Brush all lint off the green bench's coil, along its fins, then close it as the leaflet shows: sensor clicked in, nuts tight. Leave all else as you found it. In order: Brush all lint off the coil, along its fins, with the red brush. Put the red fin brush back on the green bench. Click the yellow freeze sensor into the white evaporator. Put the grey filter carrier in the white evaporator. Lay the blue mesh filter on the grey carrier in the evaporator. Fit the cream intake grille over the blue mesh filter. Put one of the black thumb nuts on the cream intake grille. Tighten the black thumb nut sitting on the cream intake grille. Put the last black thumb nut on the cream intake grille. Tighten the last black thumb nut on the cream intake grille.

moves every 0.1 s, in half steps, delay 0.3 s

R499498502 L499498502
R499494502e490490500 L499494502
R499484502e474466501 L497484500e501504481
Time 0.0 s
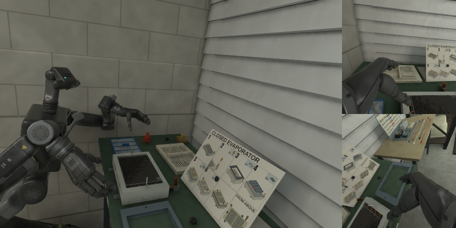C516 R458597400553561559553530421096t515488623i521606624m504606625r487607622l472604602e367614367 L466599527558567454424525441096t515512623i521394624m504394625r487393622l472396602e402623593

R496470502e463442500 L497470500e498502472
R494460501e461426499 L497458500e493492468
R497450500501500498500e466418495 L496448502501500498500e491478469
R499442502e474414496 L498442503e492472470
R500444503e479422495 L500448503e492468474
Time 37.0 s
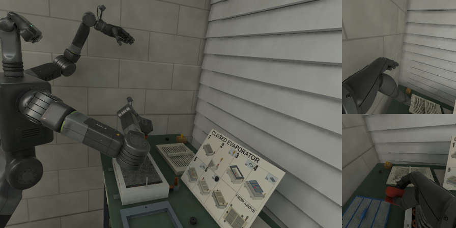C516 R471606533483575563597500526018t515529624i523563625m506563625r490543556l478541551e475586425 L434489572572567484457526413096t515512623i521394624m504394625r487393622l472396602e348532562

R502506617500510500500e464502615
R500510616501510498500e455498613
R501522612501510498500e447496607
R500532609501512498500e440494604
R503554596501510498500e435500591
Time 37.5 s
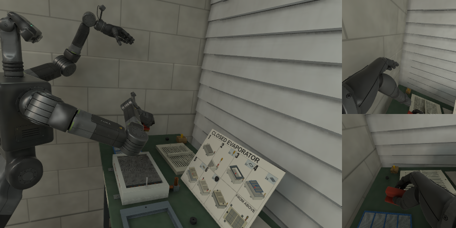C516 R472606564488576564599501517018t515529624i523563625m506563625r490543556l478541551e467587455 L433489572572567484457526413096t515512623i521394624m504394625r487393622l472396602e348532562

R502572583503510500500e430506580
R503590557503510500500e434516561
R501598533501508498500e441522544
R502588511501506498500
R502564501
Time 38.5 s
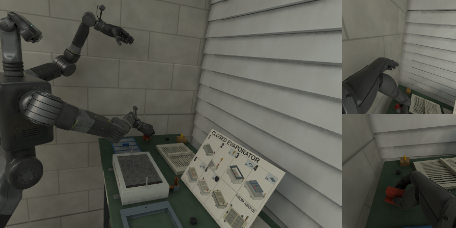C516 R472636592497576565600500505018t515529624i523563625m506563625r490543556l478541551e444591481 L433489572572567484457526413096t515512623i521394624m504394625r487393622l472396602e347532562

R501502496
R501510496500502500500
R504518495
R502518497
R501512496
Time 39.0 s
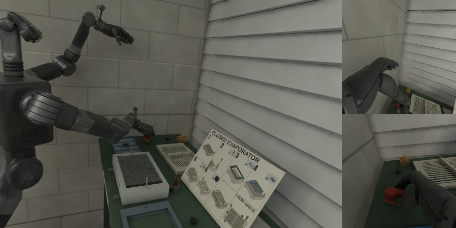C516 R472637592497576565600500505018t515529624i523563625m506563625r490543556l478541551e444592481 L433489573572567484457526413096t515512623i521394624m504394625r487393622l472396602e347532562

R498506496
hold
hold
Rt500513496i500493498m500495498
Rt499500500i500499500m500499500
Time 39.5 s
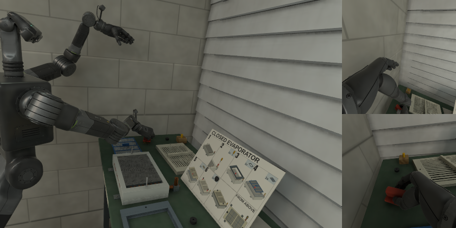C516 R473640592497575566600500504019t515529624i523563625m506563625r490543556l478541551e442593481 L433489572572567484457526413096t515512623i521394624m504394625r487393622l472396602e347532562

Rt500499500i500501500m500501500
Rt500499500i499502500m500502500
Rt500499500i500502500m500503500
Rt500498500i500503500m500503500
Rt500491500i500508500m500510501r500499502l500500502
Rt500489500i500511500m500516501r500498506l500499503
Rm500517501r500499505l501498506
Rt500496500m500513500r500499503
Rr500500502l500500503
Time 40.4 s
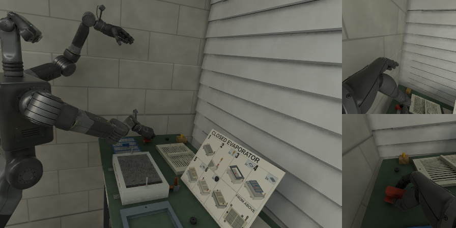C516 R473640592497576565600500504037t515520625i523572625m506572625r490542558l478541553e442593481 L433489573572567484457526413096t515512623i521394624m504394625r487393622l472396602e347532562

Rm500497500r500500502l500500502
Rm500494500r500500502
Rr500500502
R500484497m500497500r500500502l501500501
R500464497500498500500
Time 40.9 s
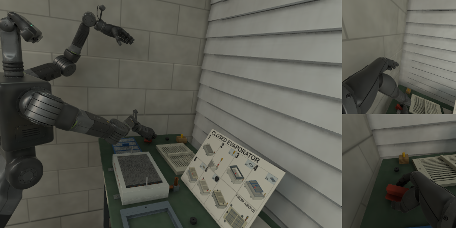C516 R473641592497576565600500504048t515516625i523577625m506581625r490541563l478539558e442593481 L433489573572567484457526413096t515512623i521394624m504394625r487393622l472396602e347532562

R505438494500492500500r500499501
R511418481500486500500r500499501e555476468
R521406464500480500500e573472449
R529410449500474500500e577474435
R538416436500472500500e575474423
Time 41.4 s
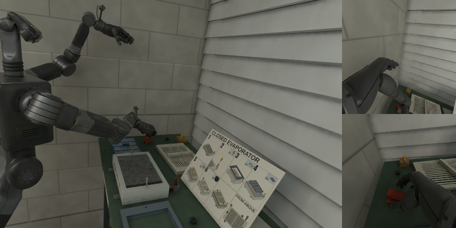C516 R474630590494576565600500509046t515516625i523577625m506578625r490540566l479539559e449590477 L433489573572567484457526413096t515512623i521394624m504394625r487393622l472396602e347532562

R541422429500470500500
R542428424499470502500
R543430423499468502500
R545432421500468500500
R545436421500470500500
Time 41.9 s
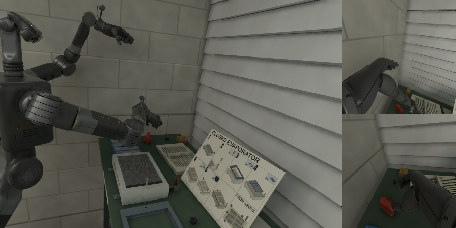C516 R482610575479576562595500532046t515516625i523577625m506578625r490540566l479539559e467583458 L433489572572567484457526413096t515512623i521394624m504394625r487393622l472396602e347532562

R545436421500470500500e534460426
R545438421500470500500
R543440423500472500500
R542442424500474500500
R534450436500478500500
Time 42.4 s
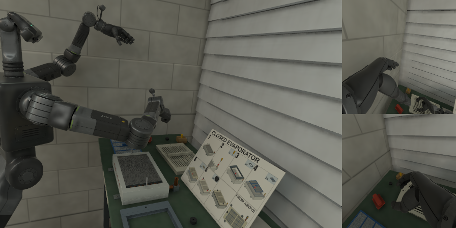C516 R494594555464576554583500556046t515516625i523577625m506578625r490540566l479539559e477574438 L434489572572567484457526413096t515512623i521394624m504394625r487393622l472396602e347532562

R526460450500484500500
R514474471500490500500
R505488486
hold
hold
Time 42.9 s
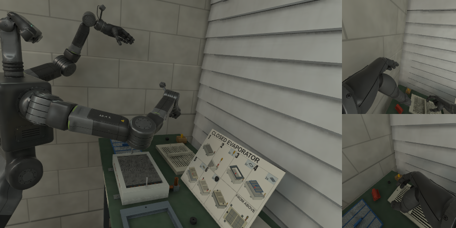C516 R502583540456576548573500568046t515516625i523577625m506578625r490540566l479539559e479570429 L434489572572567484457526413096t515512623i521394624m504394625r487393622l472396602e347532562

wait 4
R497496498
hold
hold
R496498499
hold
hold
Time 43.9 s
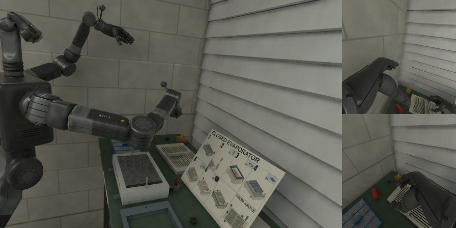C516 R502583539455576547573500569046t515516625i523577625m506578625r490540566l479539559e479570429 L434489572572567484457526413096t515512623i521394624m504394625r487393622l472396602e347532562

B503500494
B507500484
B512500471
B516500461
B521500451
B525499442
B527499435
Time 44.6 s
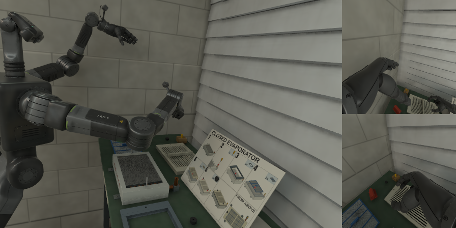C516 R509583533458576550577500564046t515516625i523577625m506578625r490540566l479539559e480570423 L442489570571567480452526416096t515512623i521394624m504394625r487393622l472396602e359532566

B529499429
B532498425
B532498424
B533498422
B532499424
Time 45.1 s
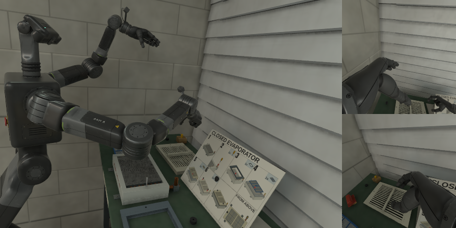C516 R534583504472576558590500544046t515516625i523577625m506578625r490540566l479539559e479570403 L478489556564567463433525430096t515512623i521394624m504394625r487393622l472396602e397532572

B531499427
B527499434
B525498439
B522499446
B518500457
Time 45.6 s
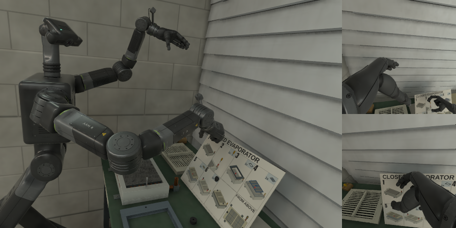C516 R553583464489576564599500517046t515516625i523577625m506578625r490540566l479539559e471570382 L514490529551567447416525452096t515512623i521394624m504394625r487393622l472396602e440532567

B514500468
B509500479
B504500491
hold
hold
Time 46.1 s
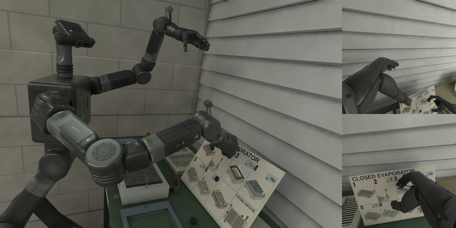C516 R558583437500576565600500500046t515516625i523577625m506578625r490540566l479539559e465570372 L531489508541567439409526467096t515512623i521394624m504394625r487393622l472396602e462532560

hold
hold
hold
hold
hold
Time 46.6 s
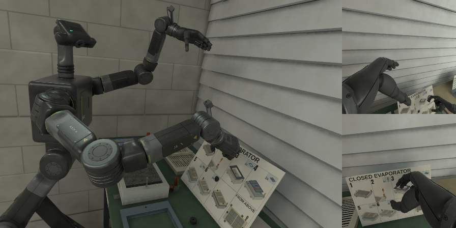C516 R558583435501576565600500499046t515516625i523577625m506578625r490540566l479539559e465570372 L531489507541567438409526467096t515512623i521394624m504394625r487393622l472396602e462532559

hold
hold
hold
hold
hold
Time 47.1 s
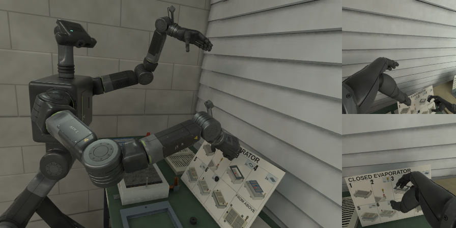C516 R558583436501576565600500499046t515516625i523577625m506578625r490540566l479539559e465570372 L531489507541567438409526467096t515512623i521394624m504394625r487393622l472396602e462532559

Li501500500m501500500r500516501l500505502
Li502500500r500544493l502529507
Li502500500m502500500r502562465l506558491
Lr503548448l507559463
Lr502520457l505533455
Lr501504480l501507466
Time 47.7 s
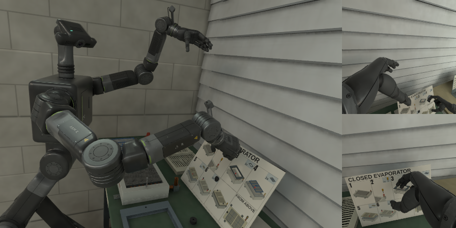C516 R558583436501576565600500499046t515516625i523577625m506578625r490540566l479539559e465570372 L531489507541567438409526467096t515512623i522395624m505394625r487425619l473414608e462532559

Lr500500496l500500489
L498500503t500499500i501505501m500502500r500500496l500500495
L497514515t500493501i501510501m500507500r500500496
L496534529t500489501i500514501m500512500
L497560549t500486501i500512500m500512500
